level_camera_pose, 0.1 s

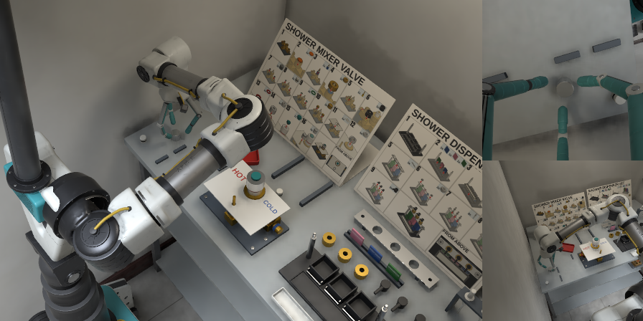R -128 1375 1185, 0 100 0, -99 0 13, 48, tips 0 -31 199, 26 15 199, -27 16 199. Camera 1417, 3 79 62, 100 -4 0
R468844546500600500401500513048t500500500i500500500m500500500

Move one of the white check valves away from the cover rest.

R477838544500600500400500494046t500503500i498499500m502499500
